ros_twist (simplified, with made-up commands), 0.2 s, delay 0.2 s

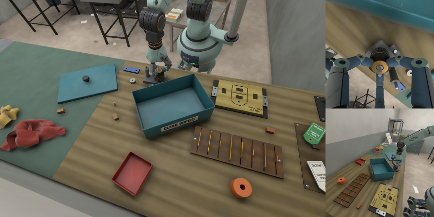R 427 26 69, 0 0 -100, 60 -80 0, 32, tips 0 -24 133, 21 12 132, -21 12 133. Base. Camera 872 392 619, -42 -34 -84, -56 83 -6

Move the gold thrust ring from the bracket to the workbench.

twist: {linear: {x: 0.000, y: 0.000, z: 0.005}, angular: {x: 0.00, y: 0.00, z: 0.00}}
gripper: {position: 0.016}
thumb: {thumb_x: 0.000, thumb_y: 0.007, thumb_z: -0.003}
index: {index_x: -0.007, index_y: -0.005, index_z: -0.005}
middle: {middle_x: 0.007, middle_y: -0.003, middle_z: -0.004}
cmd_vel: {linear: {x: 0.000, y: 0.000}, angular: {z: 0.00}}
